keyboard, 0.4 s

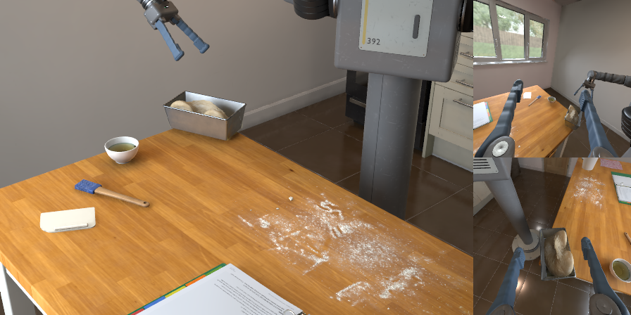R -132 681 1886, 61 66 -44, -45 -17 -87, 124. L 264 398 1576, -100 7 4, 4 4 100, 124. Camera 899, 0 48 88, 100 1 0

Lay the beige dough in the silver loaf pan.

esc
